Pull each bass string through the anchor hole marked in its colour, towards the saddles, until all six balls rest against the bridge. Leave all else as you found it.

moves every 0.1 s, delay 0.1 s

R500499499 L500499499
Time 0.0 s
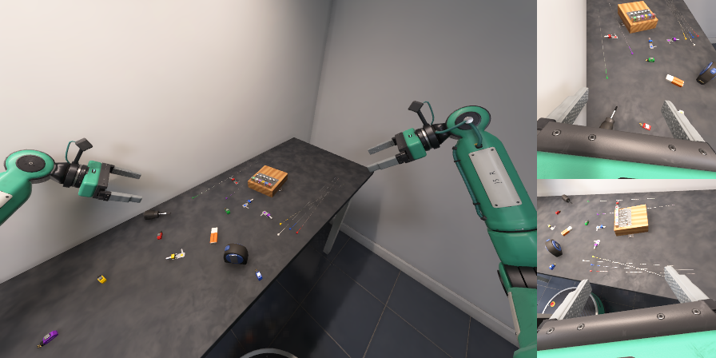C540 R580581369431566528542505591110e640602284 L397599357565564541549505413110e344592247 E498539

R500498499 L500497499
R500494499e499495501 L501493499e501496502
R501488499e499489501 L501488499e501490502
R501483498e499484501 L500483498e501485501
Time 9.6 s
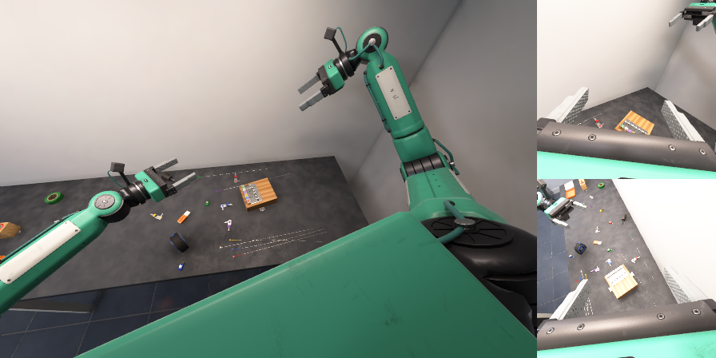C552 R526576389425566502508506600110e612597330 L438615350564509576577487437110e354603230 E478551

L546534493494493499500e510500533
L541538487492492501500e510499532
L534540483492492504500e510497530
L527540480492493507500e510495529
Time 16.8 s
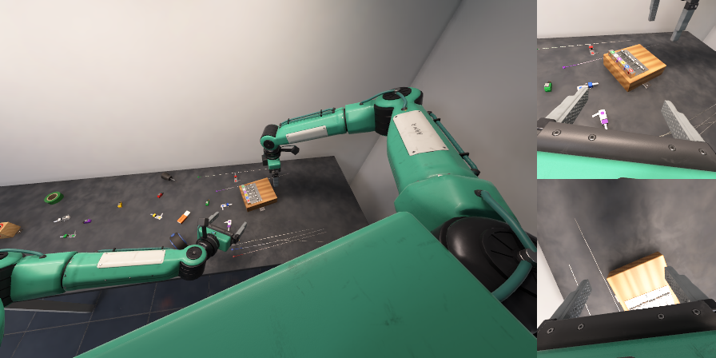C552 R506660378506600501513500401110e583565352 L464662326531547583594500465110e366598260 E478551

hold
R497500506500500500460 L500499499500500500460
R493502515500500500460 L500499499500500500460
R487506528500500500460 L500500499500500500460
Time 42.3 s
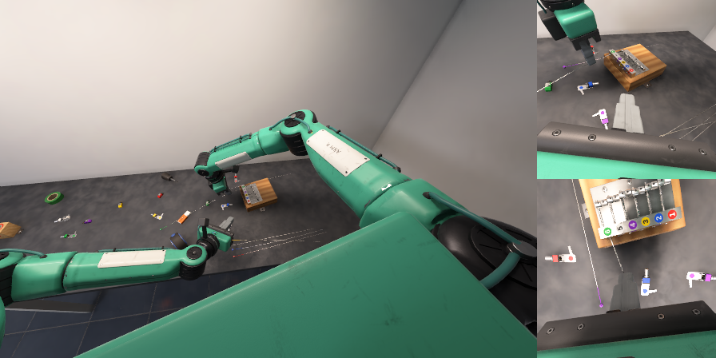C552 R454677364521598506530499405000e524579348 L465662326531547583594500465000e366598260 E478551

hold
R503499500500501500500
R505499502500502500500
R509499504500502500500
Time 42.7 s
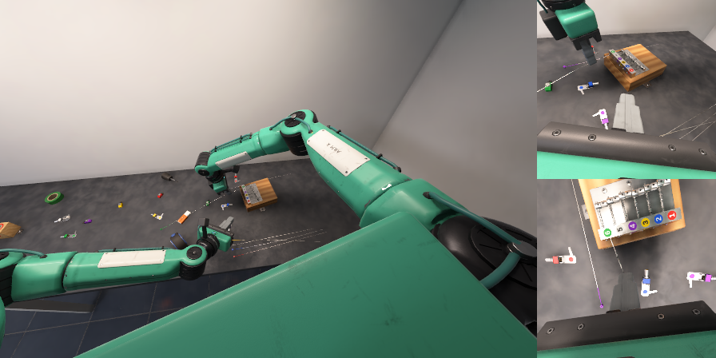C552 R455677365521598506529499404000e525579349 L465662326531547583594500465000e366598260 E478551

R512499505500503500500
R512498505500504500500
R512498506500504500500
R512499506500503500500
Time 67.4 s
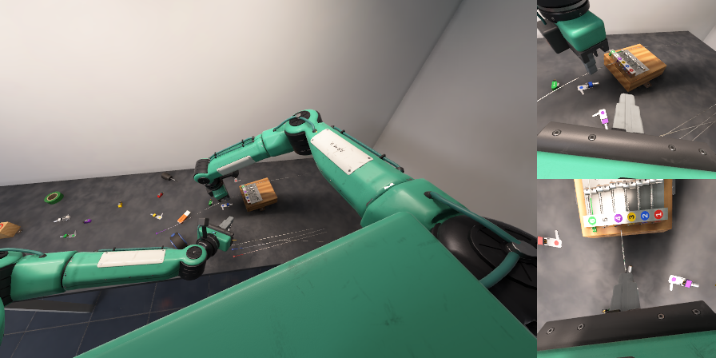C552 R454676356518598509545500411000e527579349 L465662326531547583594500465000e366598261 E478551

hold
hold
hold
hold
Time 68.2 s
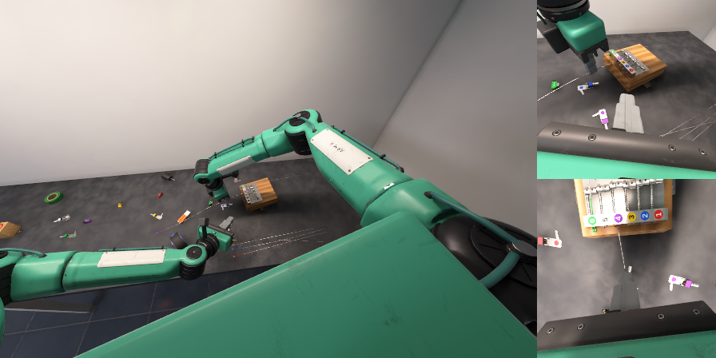C552 R454676356518598509545500411000e527579349 L465662326531547583594500465000e366598261 E478551

hold
hold
hold
hold
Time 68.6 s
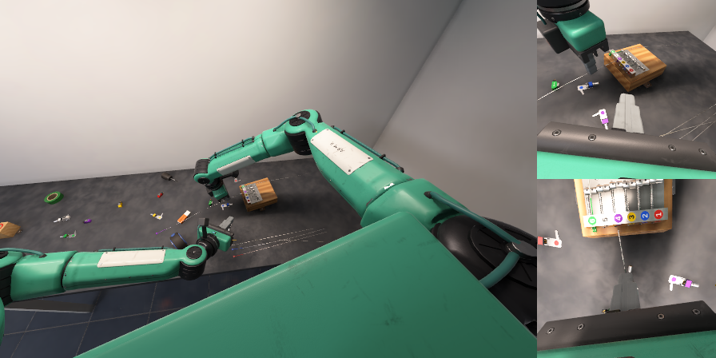C552 R454676356518598509545500411000e527579349 L465662326531547583594500465000e366598261 E478551

hold
hold
hold
hold
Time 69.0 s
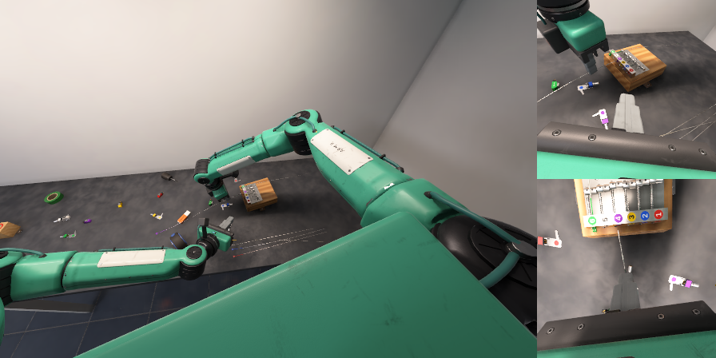C552 R454676356518598509545500411000e527579349 L465662326531547583594500465000e366598261 E478551

hold
hold
hold
hold
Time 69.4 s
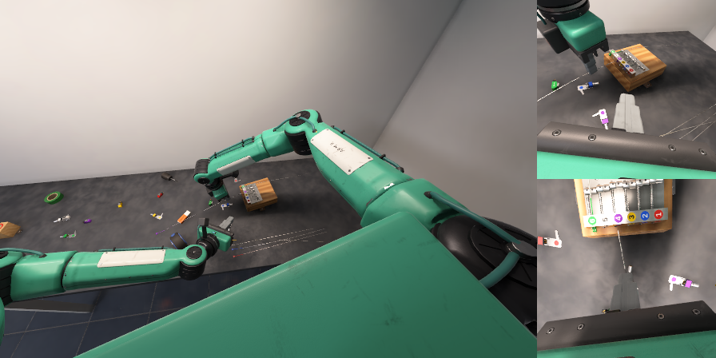C552 R454676356518598509545500411000e527579349 L465662326531547583594500465000e366598261 E478551

hold
hold
hold
hold
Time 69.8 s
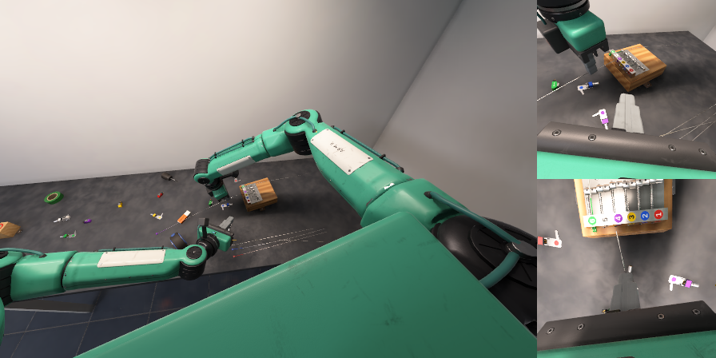C552 R454676356518598509545500411000e527579349 L465662326531547583594500465000e366598261 E478551

hold
hold
hold
hold
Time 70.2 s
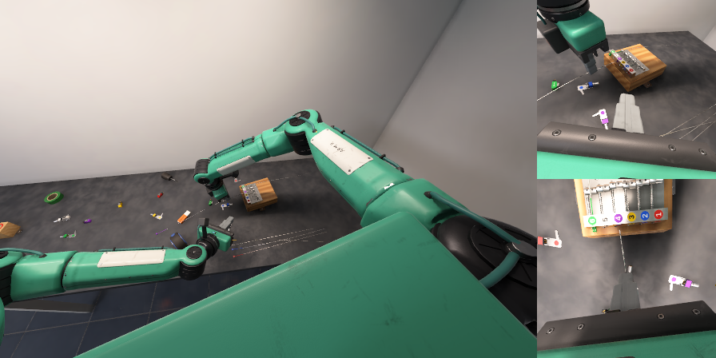C552 R454676356518598509545500411000e527579349 L465662326531547583594500465000e366598261 E478551

hold
hold
hold
hold
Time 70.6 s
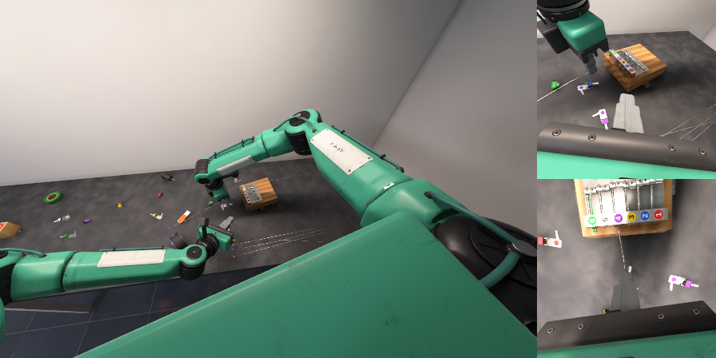C552 R454676356518598509545500411000e527579349 L465662326531547583594500465000e366598261 E478551

hold
hold
hold
hold
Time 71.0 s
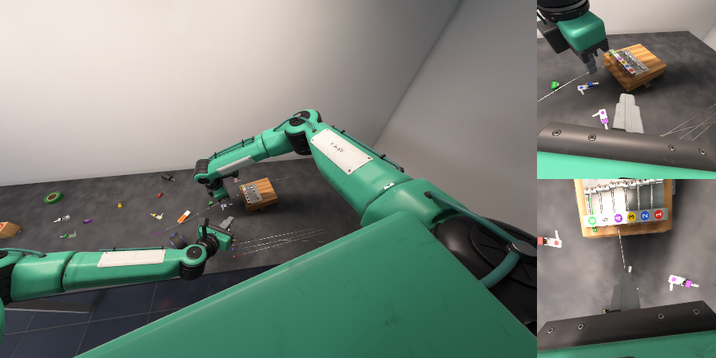C552 R454676356518598509545500411000e527579349 L465662326531547583594500465000e366598261 E478551

hold
hold
hold
hold
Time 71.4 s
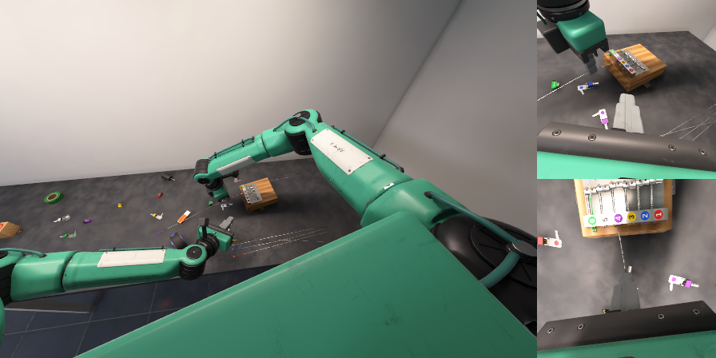C552 R454676356518598509545500411000e527579349 L465662326531547583594500465000e366598261 E478551

hold
hold
hold
hold
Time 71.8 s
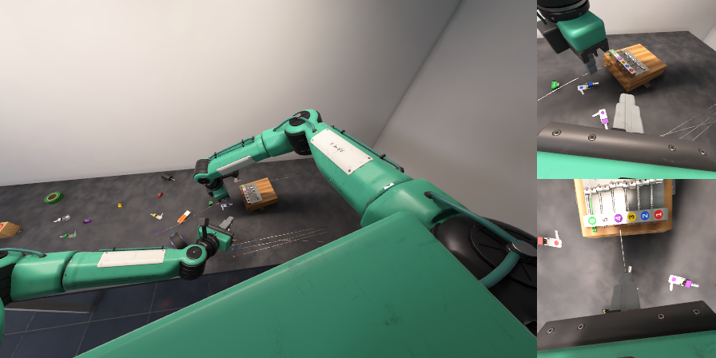C552 R454676356518598509545500411000e527579349 L465662326531547583594500465000e366598261 E478551

hold
hold
hold
hold
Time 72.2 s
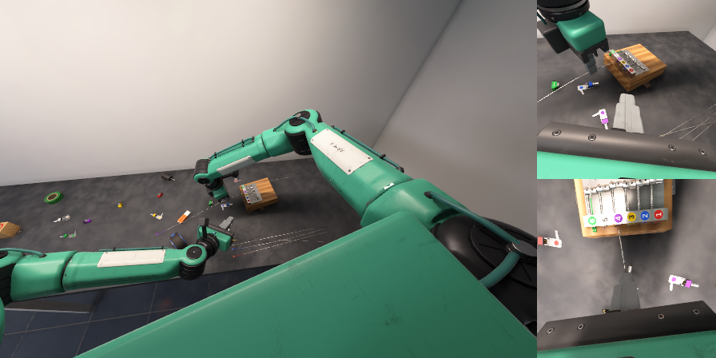C552 R454676356518598509545500411000e527579349 L465662326531547583594500465000e366598261 E478551

hold
hold
hold
hold
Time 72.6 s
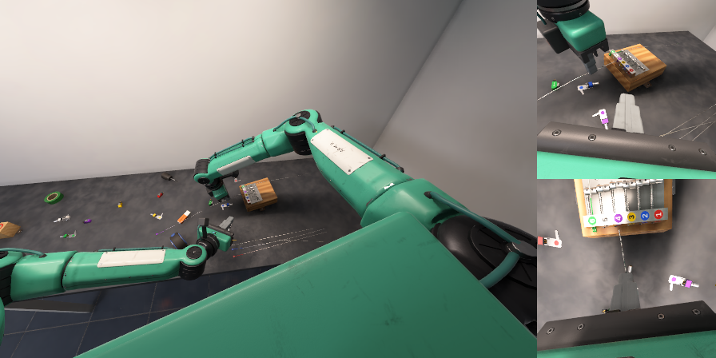C552 R454676356518598509545500411000e527579349 L465662326531547583594500465000e366598261 E478551

hold
hold
hold
hold
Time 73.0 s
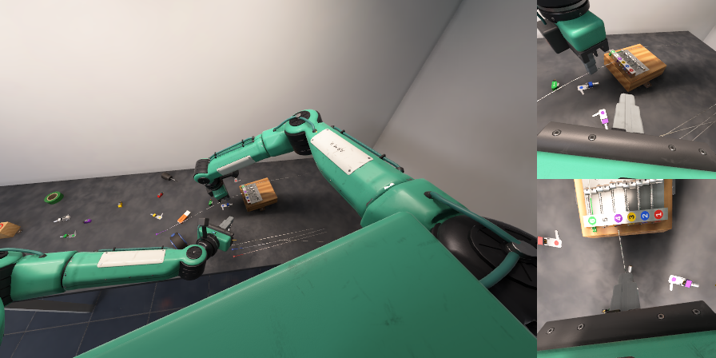C552 R454676356518598509545500411000e527579349 L465662326531547583594500465000e366598261 E478551

hold
hold
hold
hold
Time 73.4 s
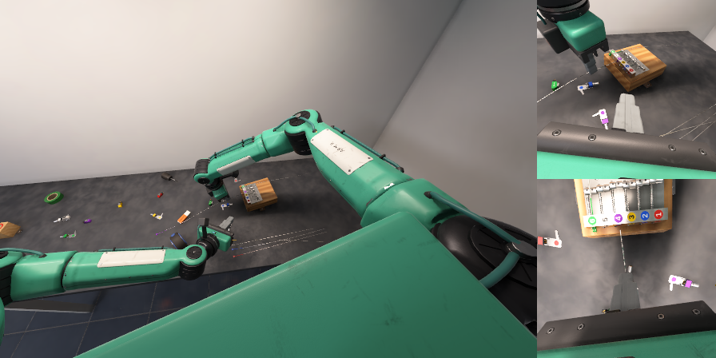C552 R454676356518598509545500411000e527579349 L465662326531547583594500465000e366598261 E478551

hold
hold
hold
hold
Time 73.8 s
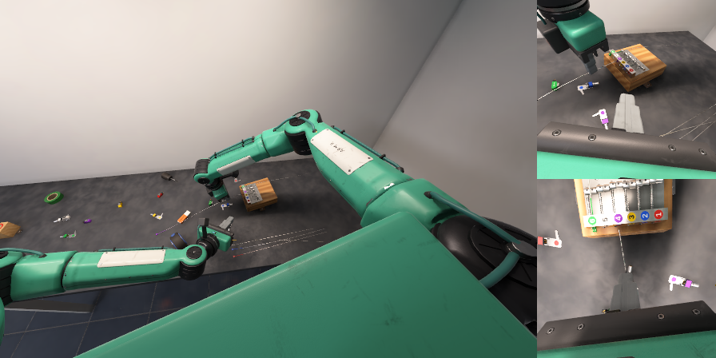C552 R454676356518598509545500411000e527579349 L465662326531547583594500465000e366598261 E478551

hold
hold
hold
hold
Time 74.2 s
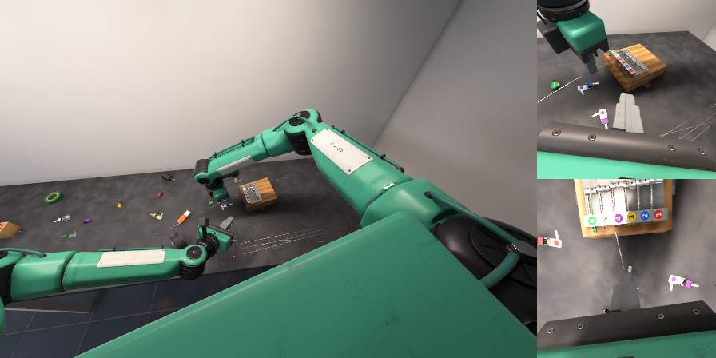C552 R454676356518598509545500411000e527579349 L465662326531547583594500465000e366598261 E478551

hold
hold
hold
hold
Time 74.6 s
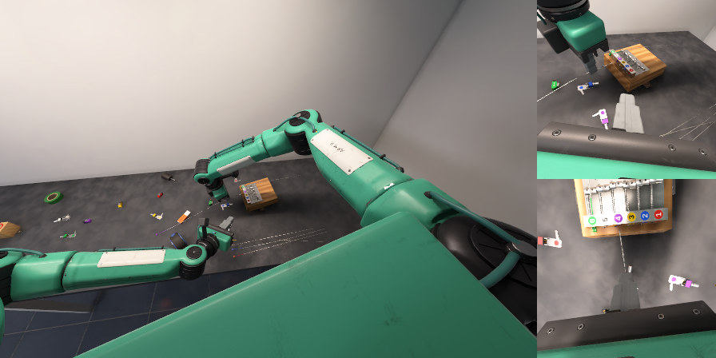C552 R454676356518598509545500411000e527579349 L465662326531547583594500465000e366598261 E478551

hold
hold
hold
hold
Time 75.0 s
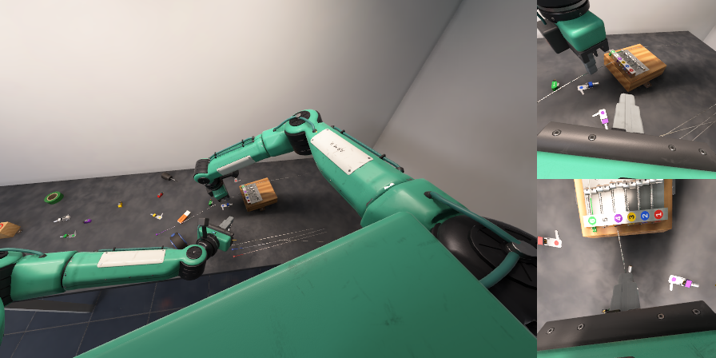C552 R454676356518598509545500411000e527579349 L465662326531547583594500465000e366598261 E478551

hold
hold
hold
hold
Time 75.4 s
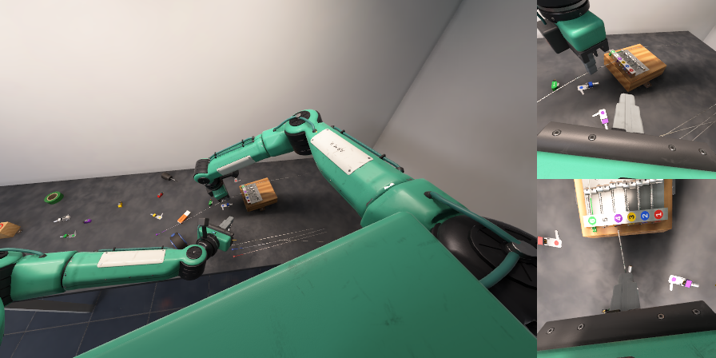C552 R454676356518598509545500411000e527579349 L465662326531547583594500465000e366598261 E478551

hold
hold
hold
hold
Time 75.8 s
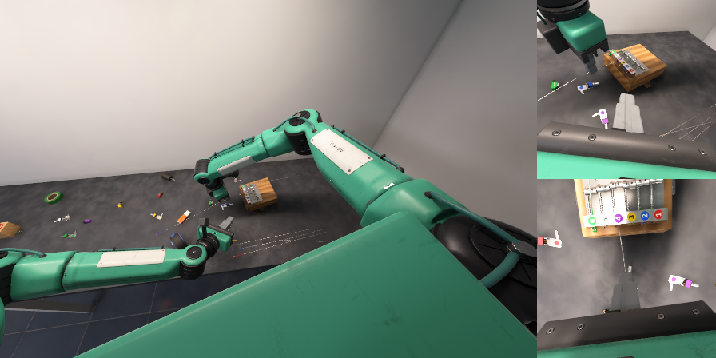C552 R454676356518598509545500411000e527579349 L465662326531547583594500465000e366598261 E478551

hold
hold
hold
hold
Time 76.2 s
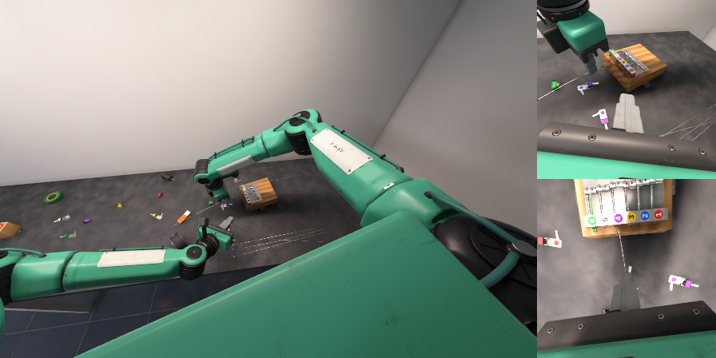C552 R454676356518598509545500411000e527579349 L465662326531547583594500465000e366598261 E478551

hold
hold
hold
hold
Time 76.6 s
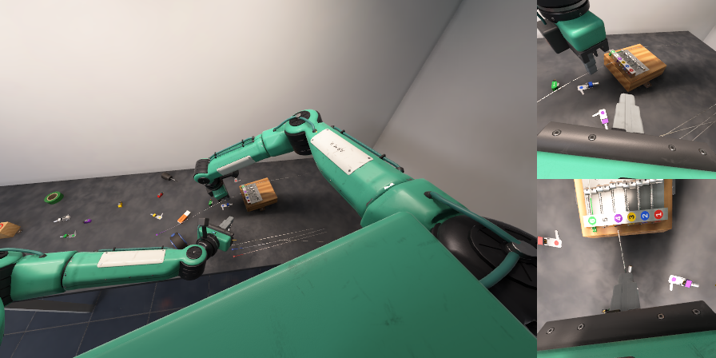C552 R454676356518598509545500411000e527579349 L465662326531547583594500465000e366598261 E478551

hold
hold
hold
hold
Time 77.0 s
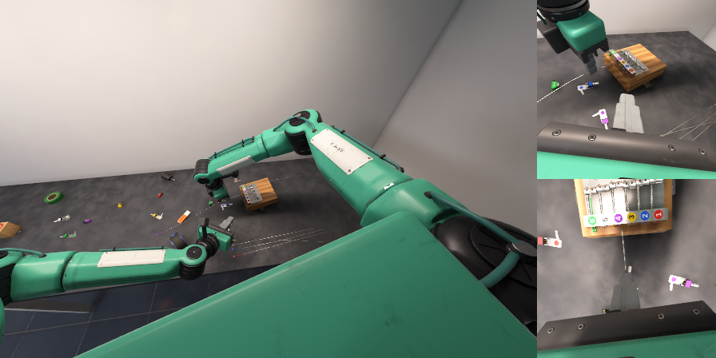C552 R454676356518598509545500411000e527579349 L465662326531547583594500465000e366598261 E478551

hold
hold
hold
hold
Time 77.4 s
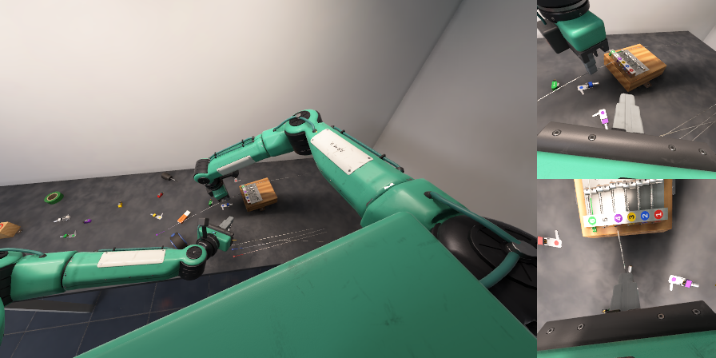C552 R454676356518598509545500411000e527579349 L465662326531547583594500465000e366598261 E478551

hold
hold
hold
hold
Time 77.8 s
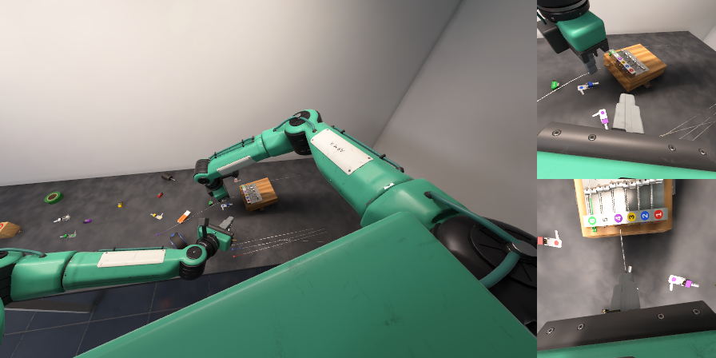C552 R454676356518598509545500411000e527579349 L465662326531547583594500465000e366598261 E478551

hold
hold
hold
hold
